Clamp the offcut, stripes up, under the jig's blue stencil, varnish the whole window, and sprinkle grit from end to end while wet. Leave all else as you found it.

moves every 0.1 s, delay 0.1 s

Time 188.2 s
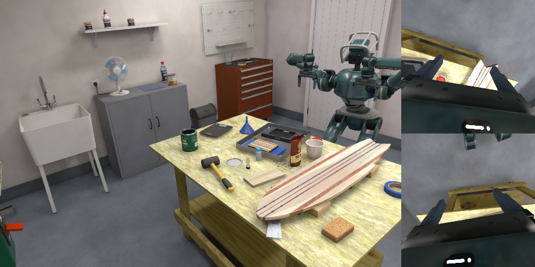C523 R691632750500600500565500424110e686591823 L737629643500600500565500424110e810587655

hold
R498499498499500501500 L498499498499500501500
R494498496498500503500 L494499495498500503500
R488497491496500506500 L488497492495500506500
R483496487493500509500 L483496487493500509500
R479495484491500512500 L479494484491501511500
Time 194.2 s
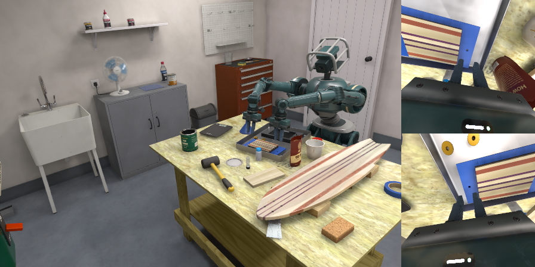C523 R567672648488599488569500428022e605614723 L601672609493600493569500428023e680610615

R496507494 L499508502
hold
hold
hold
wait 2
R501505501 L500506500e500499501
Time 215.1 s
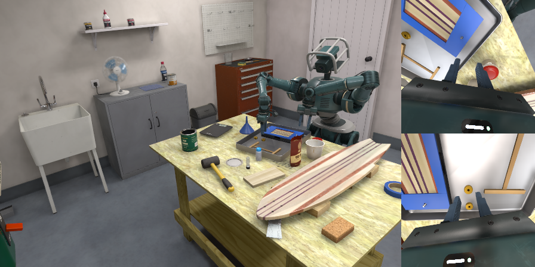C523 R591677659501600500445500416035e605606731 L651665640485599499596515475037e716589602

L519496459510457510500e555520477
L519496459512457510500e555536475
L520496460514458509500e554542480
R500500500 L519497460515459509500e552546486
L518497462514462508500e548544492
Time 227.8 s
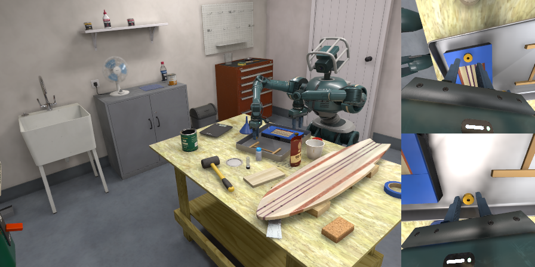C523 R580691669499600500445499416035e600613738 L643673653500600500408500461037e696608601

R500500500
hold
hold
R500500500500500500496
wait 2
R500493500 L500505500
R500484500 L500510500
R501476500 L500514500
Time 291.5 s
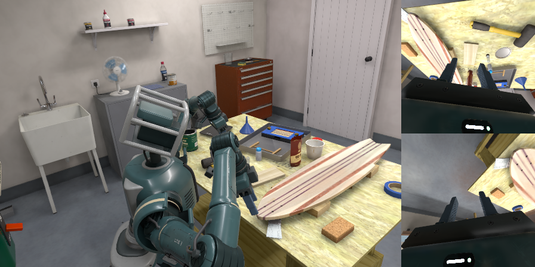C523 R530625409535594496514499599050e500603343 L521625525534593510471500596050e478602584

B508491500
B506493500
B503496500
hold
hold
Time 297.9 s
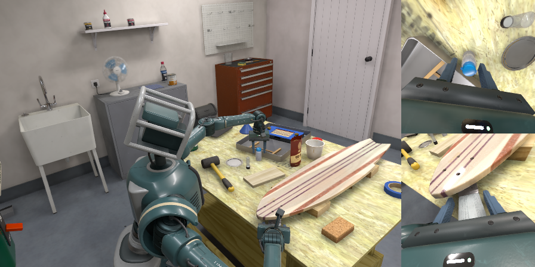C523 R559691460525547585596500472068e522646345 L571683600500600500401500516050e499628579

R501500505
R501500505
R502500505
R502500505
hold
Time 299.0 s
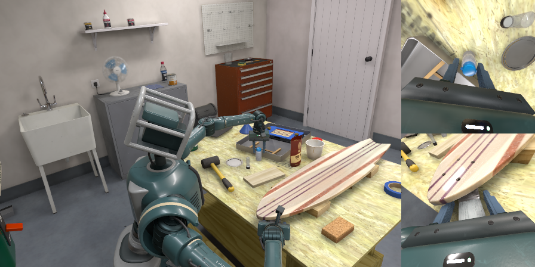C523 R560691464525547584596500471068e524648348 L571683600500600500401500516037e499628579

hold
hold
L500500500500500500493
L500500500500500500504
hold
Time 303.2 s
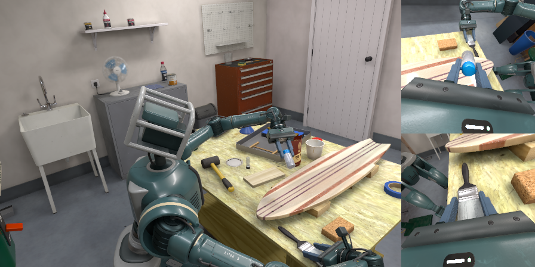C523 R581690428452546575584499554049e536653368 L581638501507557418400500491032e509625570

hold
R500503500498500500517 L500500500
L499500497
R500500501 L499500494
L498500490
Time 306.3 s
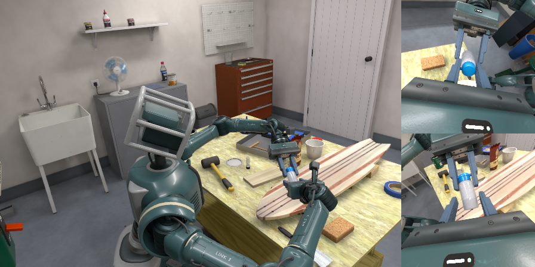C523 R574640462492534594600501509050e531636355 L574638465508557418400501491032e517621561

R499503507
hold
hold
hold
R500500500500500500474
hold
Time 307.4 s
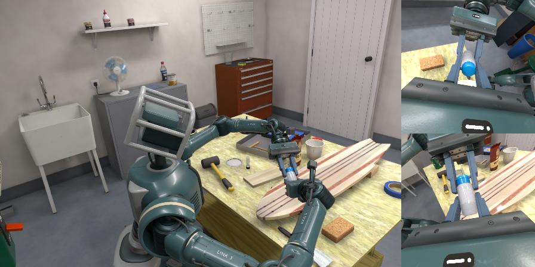C523 R574641464492534594600500509032e531637356 L574638465506557418400500493032e517621561

hold
hold
hold
L501500500500499500522
L500501500
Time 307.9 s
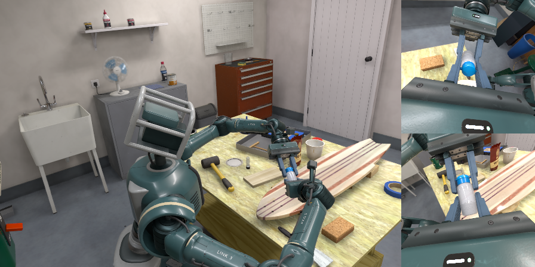C523 R574641464492534594600500509032e531637356 L574638465506557418400500493032e517621561

R500500500
L500500501500499499500
L500498502500496497500
L499496504500493495500
L500494508501487492500
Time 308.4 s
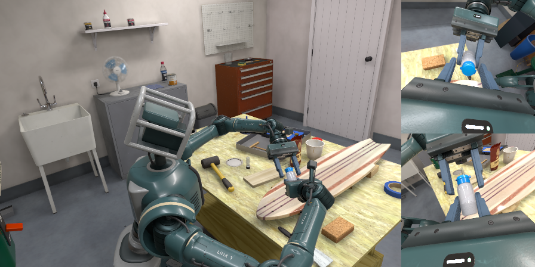C523 R573641464492534594600500509032e531637356 L574638466512557419401503488054e516621562

L500491511501482488500
L499489513501479486500
L500490514501478485500
L500493509501480486500e475465506
L500496505501483488500e483469498
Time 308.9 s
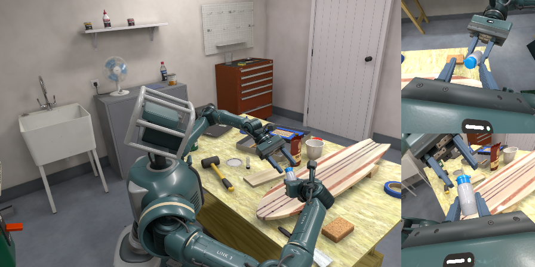C523 R573641464492534594600500509032e531637356 L573633472552551432415526455054e504610571

L500498503501485489500e492482496
L501498502500486491500
L503498502499489493500
L507498502499494496500
L509498502
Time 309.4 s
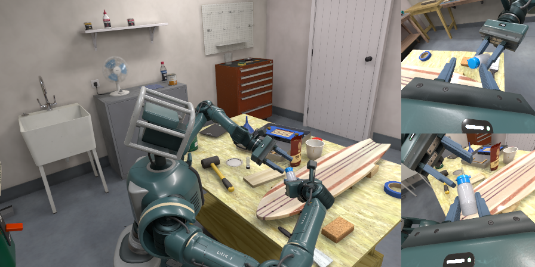C523 R573641464492534594600500509032e531637356 L573632473574541447433540437054e500602570

L507497504
L505496506
L504494509e493495503
L504493511
L504491513
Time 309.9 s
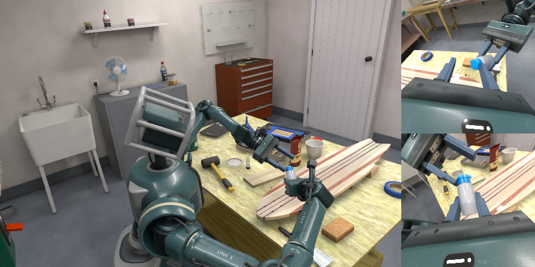C523 R574640464493534594600501508032e532637356 L575630475574541447433540437055e500602570

L501495509
L501497504
hold
hold
hold
L503501500500500499500
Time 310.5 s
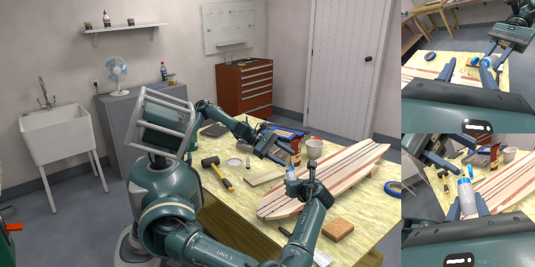C523 R573641464492534594600500509032e531637356 L576628479575541448434540436054e497601571

L506501500501499499500
L511501499
L514501498500500500500
L514502498
L511502499
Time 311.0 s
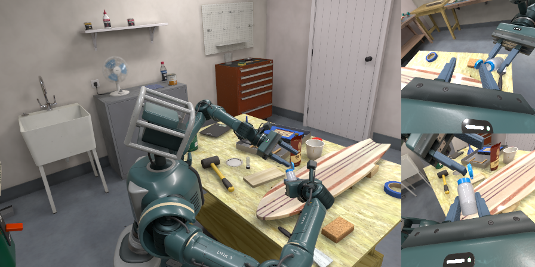C523 R573641464492534594600500509032e531637356 L581629478576541449435541436054e499601570

L506501499
hold
L500500500
hold
L499499501
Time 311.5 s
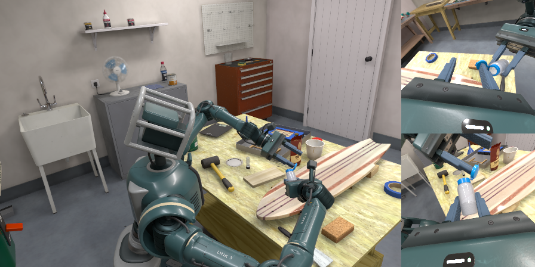C523 R573641464492534594600500509032e531637356 L584629478576541449435541436054e501602569

L495495504
L490491507501500499490e488494506
L484489508505503498500
R499500499 L482489507510507496500
R494499494499499500500 L486498499520512493500
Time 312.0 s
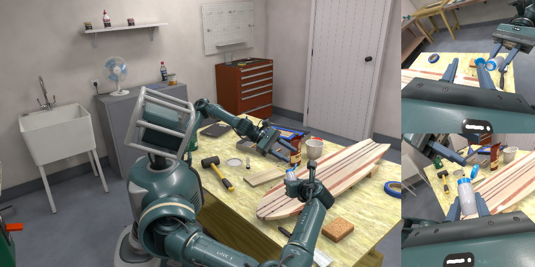C523 R573641464492534594600501509032e531637356 L578625481575542448434546441044e496600571

R488499486498497499500 L492508489529518490500
R479499475497496499500e483495480 L496513483533522488500e508482481
R471499467496495500500e476494473 L497515483533523487500
R466499461496494499500e472496471 L496516483532525487500
R463500458495493499500e468497471 L496518483532527488500
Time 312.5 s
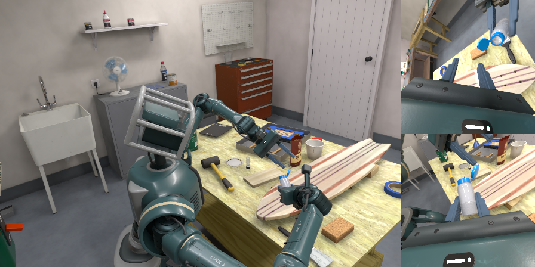C523 R563640451487539591599500515032e525635347 L575630474565557450435576501044e497591565

R462499457494493499500e465497473 L496520482531528488500e510497489
R462498457494493499500e464496476 L496520482529530488500e518502481
R462499457495493500500e463499479 L496522483528531489500
R463499457495493500500e462497481 L497523483527532489500e512501490
R465500459495493499500 L496525483525533490500e520509481
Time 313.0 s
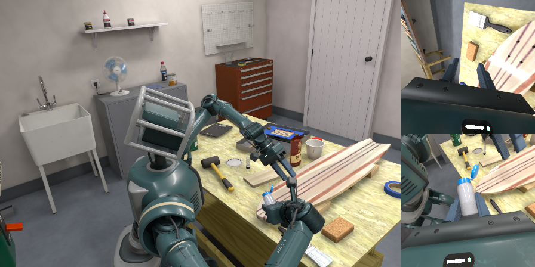C523 R543640427477548585596499527032e506634332 L573642465551573455471564571044e507591555

R467499463495494499500 L496527483525534491500e522513480
R475499472496495500500 L496529483523536491500e521513479
R484499481497497500500 L496529483521537491500
R493499491499498500500 L496531483519537492500
R498500498 L496531484518537493500
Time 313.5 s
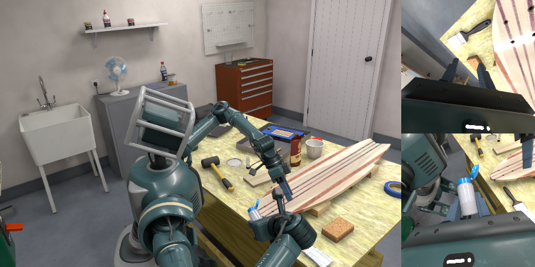C523 R530640411472554579594500534032e489633325 L571657455535585461536526589044e518597544

L496531485516537494500
R500500500 L497527486514533495500
L497521490510525496500e509510482
L498513494506516497500
L500506498503508499500
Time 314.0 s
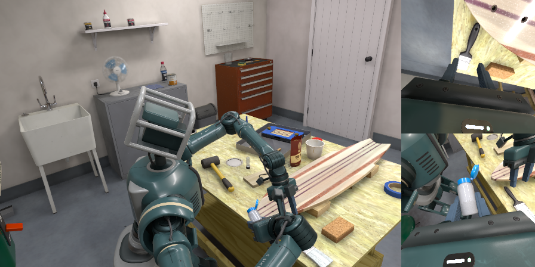C523 R530640411471554579594500535032e489633325 L570672448521592467582502557044e527607533

L500502499
hold
hold
hold
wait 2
L500506501500500499492
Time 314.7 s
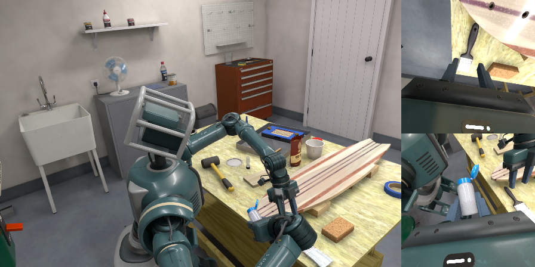C523 R530640411471554579594500535032e489633325 L570673447520593468584500554044e528608532

L500512501
L500516501
L500517500
L500517500
L500518501
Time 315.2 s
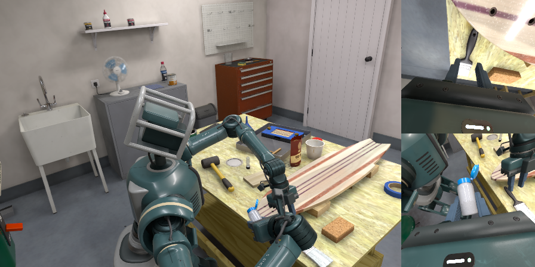C523 R530640411471554579594500535032e489633325 L570680448520593468584500553036e529610532

L500520501
L500522500
L501521500
L501517500
L500510501
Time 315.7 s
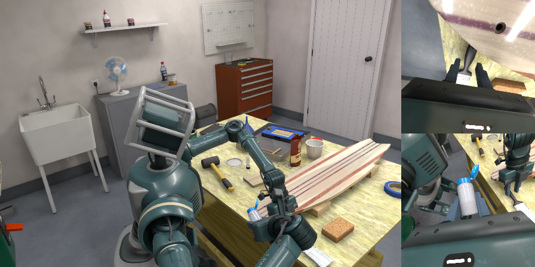C523 R530640411471554579594500535032e489633325 L570691448520593468585500553036e531616531

hold
L500500500
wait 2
L500502499
L500504499
L500505500
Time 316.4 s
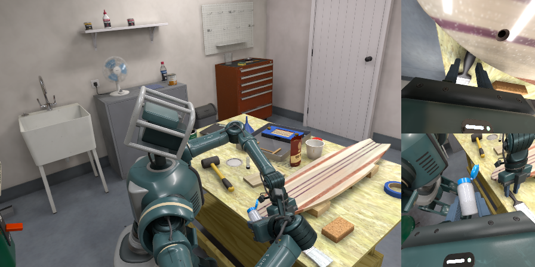C523 R530640411471554579594500535032e489633325 L570694448520593468585500553036e531618530

L500505500
L500500500
hold
hold
hold
hold
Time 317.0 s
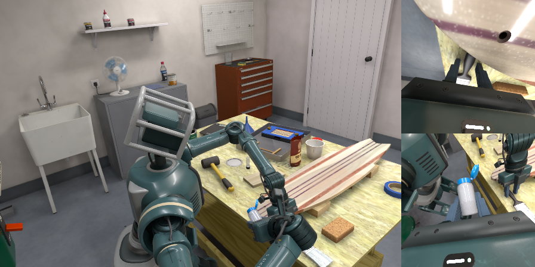C523 R530640411471554579594500535032e489633325 L570694448520593468585500553036e531618530

hold
L500500500500500500486
L500499500
hold
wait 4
L500500500501499500487
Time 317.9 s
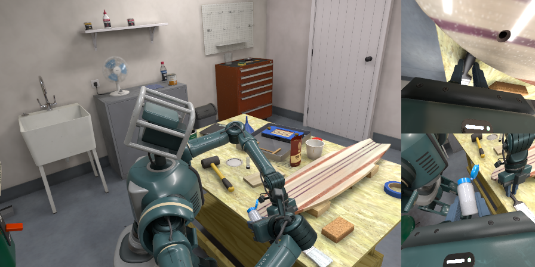C523 R530640411471554579594500535032e489633325 L570693448520593468585500553022e531618530

hold
L500500500500500500500
hold
hold
hold
L501492498
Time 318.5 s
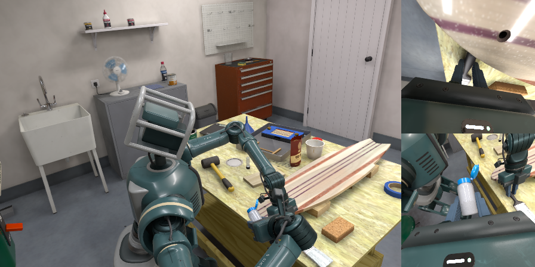C523 R530640411471554579594500535032e489633325 L570693448521593469584500554020e531617530

L502483496
L502474496
L502468497
L502462498
L501458498
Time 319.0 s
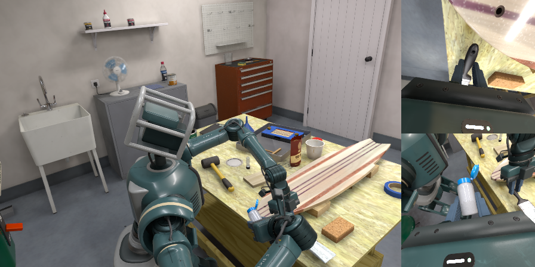C523 R530640411471554579594500535032e489633325 L571683446521593469584499554020e530613530

L500458500499498501500e493481502
L500458504497494502500e491481507
L499463513492485504500e489484519
L497469521488477507500
L496475526486473508500
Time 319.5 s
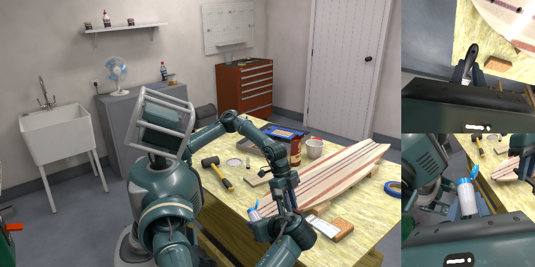C523 R530640411471554579594500535032e489633325 L571660448522591466577506563020e525604534

L495480527486471509500
L495481528485471510500
L495481528484471511500e477494535
L496481528484472511500
L496480528484472512500
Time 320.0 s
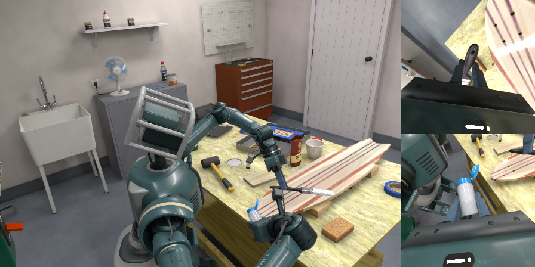C523 R530640411471554579594500535032e489633325 L567647465530583453525541588020e511599557

L496481528483473513500
L495481528482474514500
L495480529482474514500
L495480528482475515500e472504525
L495480528481476516500
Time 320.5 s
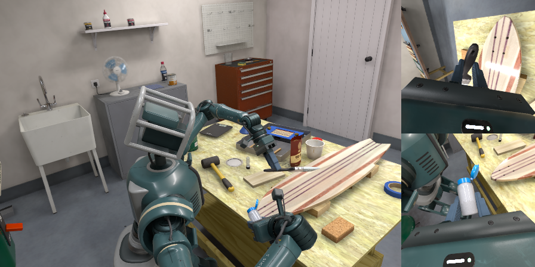C523 R530640411471554579594500535032e489633325 L564637479537574444475566571020e500602570

L496479529480477516500
L496480529480478516500
L495480528480478517500
L495480528480479518500
L495480528479480518500
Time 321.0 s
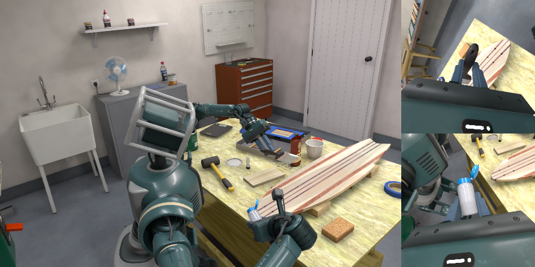C523 R530640411471554579594500535032e489633325 L560625496544561434429569516020e481609583

L495480529478481519500
L495479529478482520500
L496480528479483520500
L495480528478484520500e480510507
L495481527479486518500
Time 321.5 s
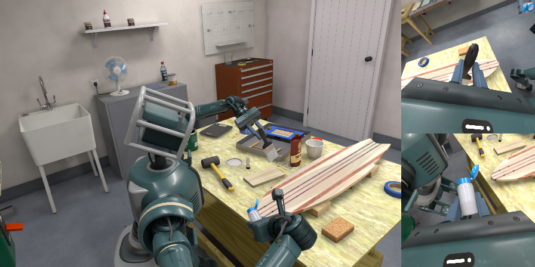C523 R530640411471554579594500535032e489633325 L557615510549549427414539468020e472615587

L496482525481487517500
L498487518486490514500
L498491511490493509500
L499496505495497504500
L500499502
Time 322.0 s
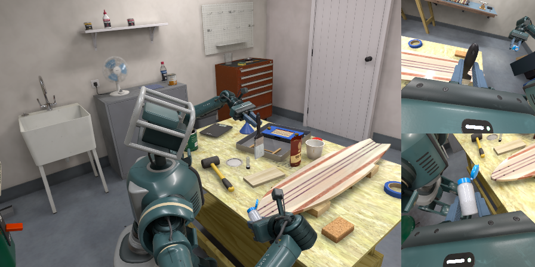C523 R530640411471554579594500535032e489633325 L555607522553538424418501443020e465620589

hold
hold
hold
B500501501
B500503506
B499507512
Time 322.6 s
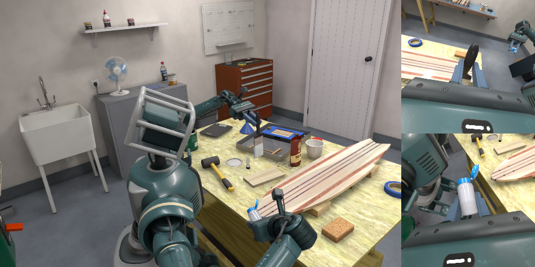C523 R530640411471554579594500535032e489633325 L555607523553538424418500443020e464620590

B498511519
B498514525
B497517531
B497521536
B496524542
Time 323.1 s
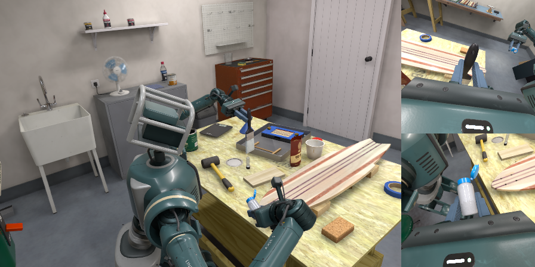C523 R532640426463554576590500544032e498633335 L546607539560538429424500435020e452620596

B496526546
B495529551
B494531554
B494533559
B494534561
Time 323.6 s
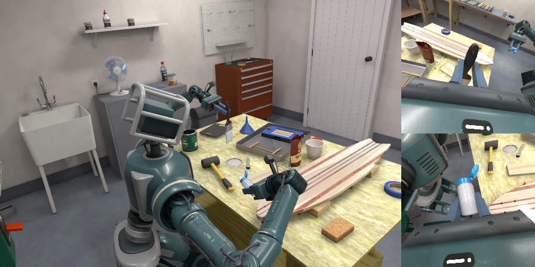C523 R531640461448554566578500562032e518633367 L520607575574537444439500420020e413620611

B493536563
B493537565
B493538567
B493538567
B493538566
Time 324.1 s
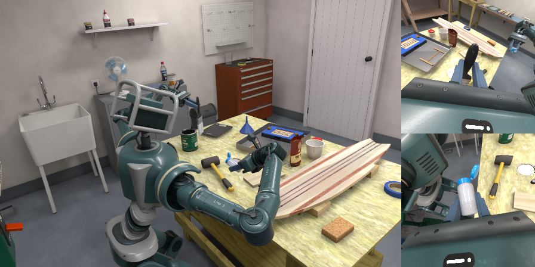C523 R520640501433554551560500580032e531633406 L481607609585537464461500408020e369620617

B493537566
B493536565
B493535563
B494534559
B494532557
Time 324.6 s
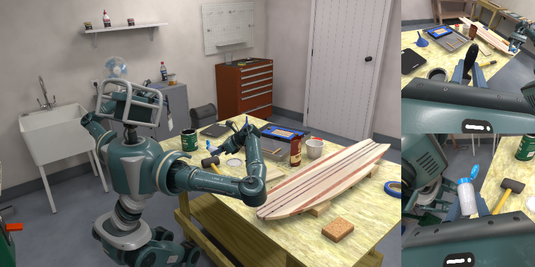C523 R502640533423554535541500591032e534633439 L440607629591537484483500402020e333620613

B494530553
B495528549
B496525544
B497522540
B497519534
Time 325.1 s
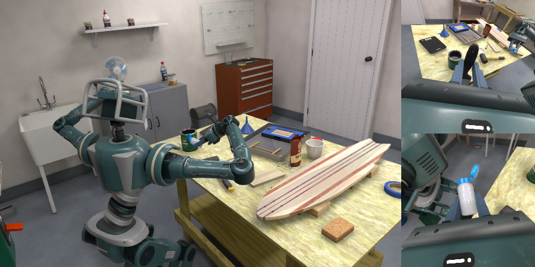C523 R481640557418554519523500597032e530633472 L402607639593537502502500400020e298620602

B497516528
B498513522
B499510517
B500506510
hold
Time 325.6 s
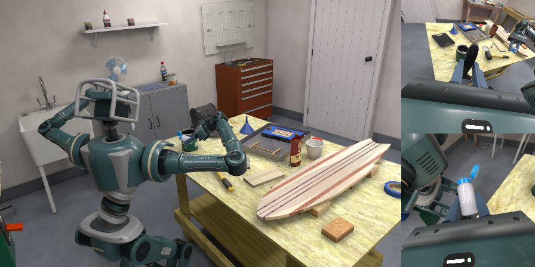C523 R470640566417554512514500599032e526633488 L384607641592537510511500401020e282620594

hold
hold
hold
hold
L507501499500500501500
L515502499500500502500
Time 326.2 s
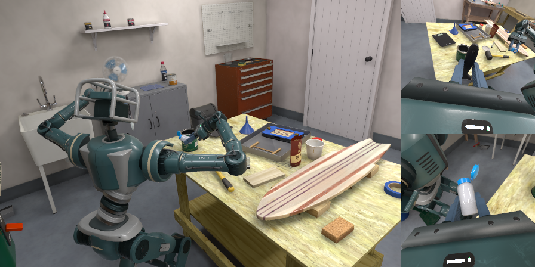C523 R470640566417554512514500599032e526633489 L384607641592538510511500401020e281620594

L526503499500500504500
L535504498500500506500
L544505497499500507500
L550505496499499507500e535465517
L553506496500499508500e540463515
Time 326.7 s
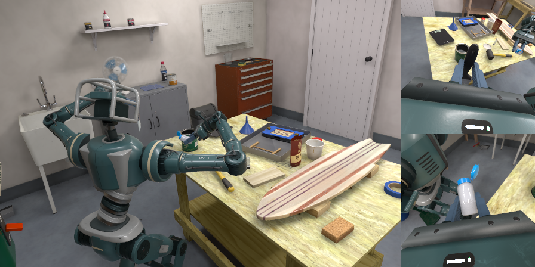C523 R470640566417554512514500599032e526633489 L400609641588546509511500401020e290610601

L552505496500500508500e544467514
L547506497500500507500e543473511
L539505498500499506500
L528502498500499504500
L517501498500500502500
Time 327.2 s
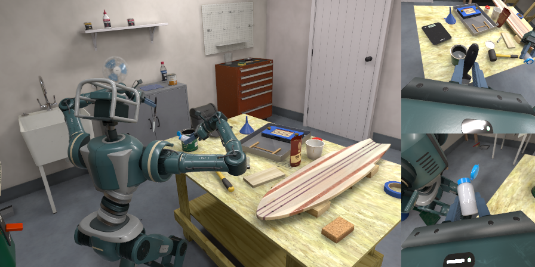C523 R470640566417554512514500599032e526633489 L428612640580559509512500401020e316592609

L508501499
hold
hold
hold
hold
L508500503500500499500
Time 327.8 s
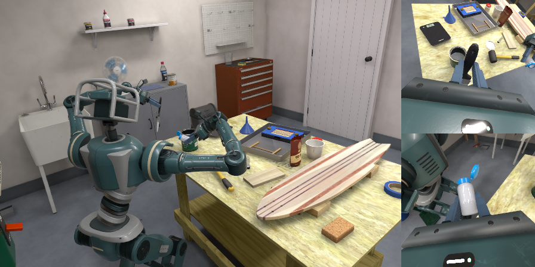C523 R470640566417554512514500599032e526633489 L431612640580560509511500401020e318591610

L517500506500500497500
L528500509500500495500
L536500512500500493500
L541500514501500492500
L542500514501500492500
